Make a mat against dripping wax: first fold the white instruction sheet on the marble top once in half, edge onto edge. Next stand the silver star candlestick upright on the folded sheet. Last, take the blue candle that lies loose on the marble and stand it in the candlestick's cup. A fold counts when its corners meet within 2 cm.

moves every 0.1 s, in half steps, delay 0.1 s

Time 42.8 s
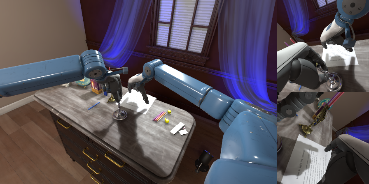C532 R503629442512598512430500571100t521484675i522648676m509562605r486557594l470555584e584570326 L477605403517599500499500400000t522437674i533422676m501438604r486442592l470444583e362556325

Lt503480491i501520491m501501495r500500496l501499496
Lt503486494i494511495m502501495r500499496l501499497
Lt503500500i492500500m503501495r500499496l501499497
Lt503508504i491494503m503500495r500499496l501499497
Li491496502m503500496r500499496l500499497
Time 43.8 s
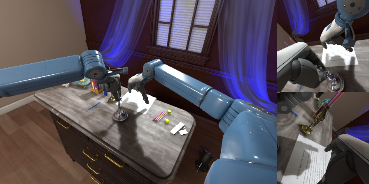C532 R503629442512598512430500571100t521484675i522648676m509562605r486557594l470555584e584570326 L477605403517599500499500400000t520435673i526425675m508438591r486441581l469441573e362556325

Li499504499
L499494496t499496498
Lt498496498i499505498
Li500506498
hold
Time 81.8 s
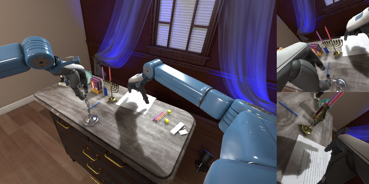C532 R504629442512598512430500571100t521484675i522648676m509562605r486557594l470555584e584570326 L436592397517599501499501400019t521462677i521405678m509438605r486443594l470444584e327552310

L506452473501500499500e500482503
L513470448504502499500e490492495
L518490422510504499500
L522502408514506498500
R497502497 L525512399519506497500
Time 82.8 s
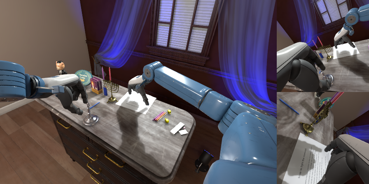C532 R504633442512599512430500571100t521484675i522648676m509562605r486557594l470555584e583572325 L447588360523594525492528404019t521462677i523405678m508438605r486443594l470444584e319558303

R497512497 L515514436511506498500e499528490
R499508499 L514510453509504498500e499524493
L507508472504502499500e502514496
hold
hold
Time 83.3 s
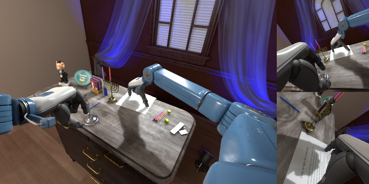C532 R504635442512598512430500571100t521484675i522648676m509562605r486557594l470555584e583573325 L450591350525592532490535407019t521462677i523405678m508438605r486443594l470444584e320563301

hold
hold
hold
L497498497
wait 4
Lm499500500
hold
hold
hold
Li500499500m499500500
hold
Li501500500m499500500
hold
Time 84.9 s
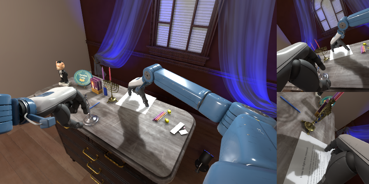C532 R504635442512598512430500571100t521484675i522648676m509562605r486557594l470555584e583573325 L450591350525592531490534407019t521462677i525405678m507438605r486443594l470444584e319563301

Li501500500
hold
Li501499500m499500500
hold
hold
hold
hold
hold
hold
hold
hold
hold
Li501500500m499500500
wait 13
R499498496
R500500497
R499502499
R499502499 Lm499500500
hold
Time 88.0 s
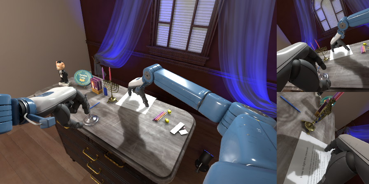C532 R504636442512598512430500571100t521484675i522648676m509562605r486557594l470555584e583573325 L450591350525592531490534407019t521462677i527405678m505438605r486443594l470444584e319563301

R500502497
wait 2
Li501500500
Lm499500500
hold
Rt501501500
R500502497
R504502496
R506502495
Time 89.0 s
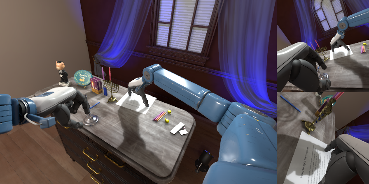C532 R504636442513598512430500571101t521484675i522649676m509562605r486557594l470555584e583573325 L450591350525592531490534407019t521462677i529405678m504438605r486443594l470444584e319563301

R509502492
R510502491 Lm499500500
R513502491
R512502492
R509502492
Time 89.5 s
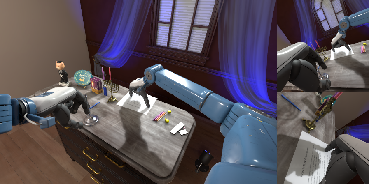C532 R507636441513598512430500572099t522485675i522649676m509562605r486557594l470555584e585572324 L450591350525592531490534407019t521462677i529405678m503438605r486443594l470444584e319563301

R507502493
Li500499500m499500500
Rt500500499i500499500
Rt500502500i500498501
Rt501504500i500496501 Li501500500
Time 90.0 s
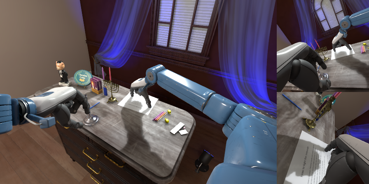C532 R508636440513598512430500571100t521484674i522649676m509562605r486557594l470555584e586572323 L450591350525592531490534407019t521462677i529404678m503438605r486443594l470444584e319563301

Rt501506502i500494502 Lm499500500
Rt501506502i500493502
Ri500494502
Ri500494501
Ri500494502
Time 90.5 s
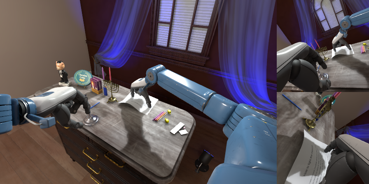C532 R508636440513598512430500571094t521487675i521643678m509562605r486557594l470555584e586572323 L450591350525592531490534407019t521462677i531404678m502438605r486443594l470444584e319563301

Rt501502500
Ri501495501
Lm499500500
Ri501497500
Rt501503501
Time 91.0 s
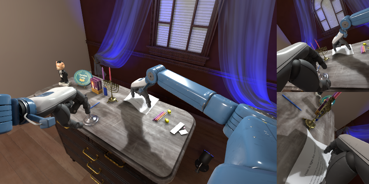C532 R508635441512598513430499571092t522487675i521640678m509562605r486557594l470555584e586572323 L450591350525592531490534407019t521462677i531404678m502438605r486443594l470444584e319563301

Ri501495501
Ri501496501
Ri501495502
Ri501495502
Ri501493502
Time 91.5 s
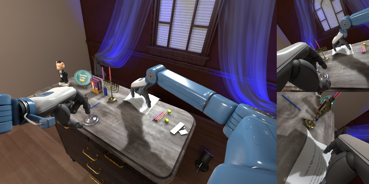C532 R508635441512598513430499571091t522488675i522639679m509562605r486557594l470555584e586572323 L450591350525592531490534407019t521462677i531404678m502438605r486443594l470444584e319563301

Ri501495501
Rt502502501
Rt501501500
Rt502501500i501497501
Rt502502500 Lr499500500
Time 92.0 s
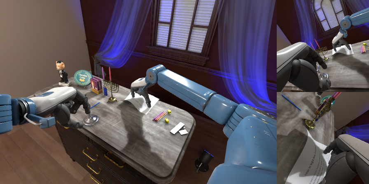C532 R508635441512598513430499571090t522488675i522638679m509562605r486557594l470555584e586572323 L450591350525592531490534407019t521462677i531404678m502438605r486443594l470444584e319563301

Rt501501500i501498500
hold
Ri501499500
Ri501497501
Ri501498501
Ri501497501
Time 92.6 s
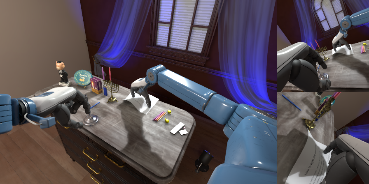C532 R508635441512598513430499571091t522488675i522638679m509562605r486557594l470555584e586572323 L450591350525592531490534407019t521462677i531404678m501438605r485443594l470444584e319563301

hold
Ri501498500
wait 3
Ri500497501
Ri500496501 Lr501500500
hold
Ri501495501
Ri501494502
hold
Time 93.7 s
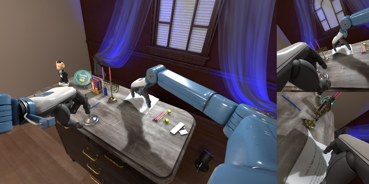C532 R508635441512598513430499571090t522488675i522638679m509562605r486557594l470555584e586572323 L450591350525592531490534407019t521462677i531404678m502438605r486443594l470444584e319563301

Ri501495501 Lr499500500
Ri501496500
Ri501498500
hold
hold
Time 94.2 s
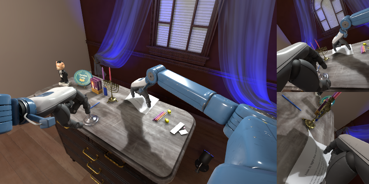C532 R508635441512598513430499571090t522488675i522637679m509562605r486557594l470555584e586572323 L450591350525592531490534407019t521462677i531404678m501438605r485443594l470444584e319563301

hold
Ri501495501
hold
Rt502501500
Ri501495502
Ri501496501
Lr501500500
Ri500497500
Ri500498500
Ri501497501
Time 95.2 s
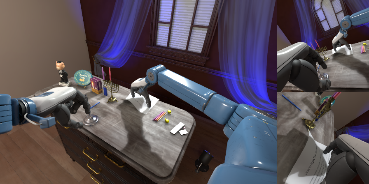C532 R508635441512598513430499571090t522489675i522637679m509562605r486557594l470555584e586572323 L450591350525592531490534407019t521462677i531404678m502438605r486443594l470444584e319563301

Rt502500500i501496501
hold
Rt503500500i501498500 Lr499500500
hold
Ri500497501
Ri500497501
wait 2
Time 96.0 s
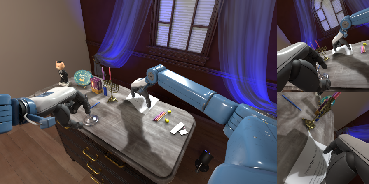C532 R508635441512598513430499571090t524488675i522637679m509562605r486557594l470555584e586572323 L450591350525592531490534407019t521462677i531404678m501438605r485443594l470444584e319563301

hold
hold
hold
Ri501498500
hold
Lr501500500
hold
Ri500497501
hold
Ri500496501
Ri501495501
Lr499500500
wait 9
Ri501495501
Lr501500500
hold
hold
hold
hold
Ri501494502
Lr499500500
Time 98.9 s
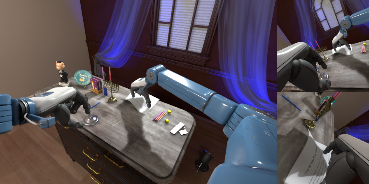C532 R508635441512598513430499571090t524488675i522637679m509562605r486557594l470555584e586572323 L450591350525592531490534407019t521462677i531404678m502438605r486443594l470444584e319563301

Ri501496501
Ri500497500
Ri500499500
Ri500499500
Ri500499500
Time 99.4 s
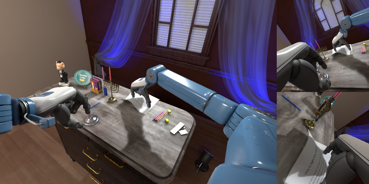C532 R508635441512598513430499571090t524488675i522636679m509562605r486557594l470555584e586572323 L450591350525592531490534407019t521462677i531404678m501438605r485443594l470444584e319563301

Ri501500500
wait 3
Lr501500500
hold
hold
Ri500501500
hold
hold
Lr499500500
hold
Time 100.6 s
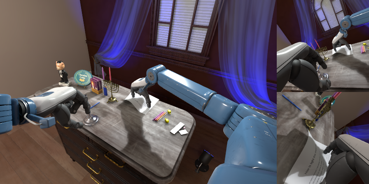C532 R508635441512598513430499571090t524489675i522638679m509562605r486557594l470555584e586572323 L450591350525592531490534407019t521462677i531404678m501438605r485443594l470444584e319563301

hold
Ri501501499
hold
Ri501502499
Ri500501500
Ri500500501
Ri500498501
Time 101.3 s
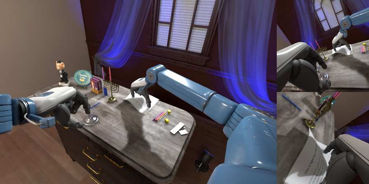C532 R508635441512598513430500571091t524489675i522639678m509562605r486557594l470555584e586572323 L450591350525592531490534407019t521462677i531404678m501438605r485443594l470444584e319563301

Ri501497501 Lr501500500
hold
hold
hold
hold
hold
Lr499500500
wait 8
Lr501500500
Ri500498500
hold
hold
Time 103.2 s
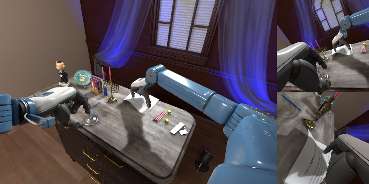C532 R508635441512598513430499571091t524488675i522639679m509562605r486557594l470555584e586572323 L450591350525592531490534407019t521462677i531404678m502438605r486443594l470444584e319563301

Ri501495501
Ri501496501
Lr499500500
Ri501495502
Ri501494502
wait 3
Ri501497501
hold
Ri500498500
Ri500499500 Lr501500500
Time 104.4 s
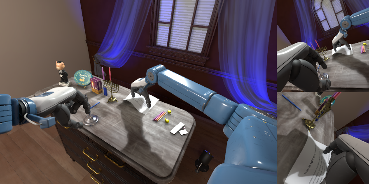C532 R508635441512598513430499571090t524488675i522637679m509562605r486557594l470555584e586572323 L450591350525592531490534407019t521462677i531404678m501438605r485443594l470444584e319563301

Ri500500499
hold
Ri501500500
hold
Ri501499501
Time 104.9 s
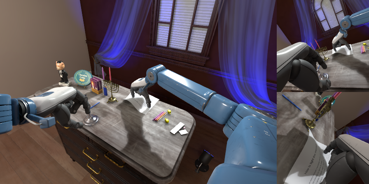C532 R508635441512598513430499571091t524488675i522639678m509562605r486557594l470555584e586572323 L450591350525592531490534407019t521462677i531404678m502438605r486443594l470444584e319563301

Ri501497501
Ri501498500 Lr499500500
hold
hold
Ri500495502
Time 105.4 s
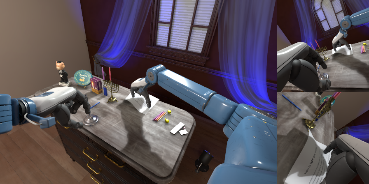C532 R508635441512598513430499571091t524488675i522639678m509562605r486557594l470555584e586572323 L450591350525592531490534407019t521462677i531404678m501438605r485443594l470444584e319563301

Ri500493502
Ri500495502
Ri501497500
Ri501498500
Ri501500499
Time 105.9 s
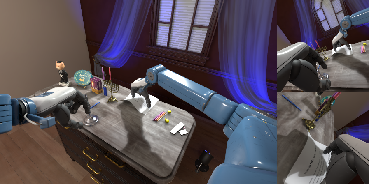C532 R508635441512598513430499571090t524488675i522637679m509562605r486557594l470555584e586572323 L450591350525592531490534407019t521462677i531404678m501438605r485443594l470444584e319563301

Lr501500500
Ri501498501
Ri501496502
hold
Ri501499500
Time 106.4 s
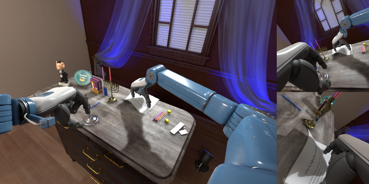C532 R508635441512598513430499571090t524488675i522637679m509562605r486557594l470555584e586572323 L450591350525592531490534407019t521462677i531404678m502438605r486443594l470444584e319563301

Ri501500499
Ri500502499 Lr499500500
hold
hold
Ri500498501
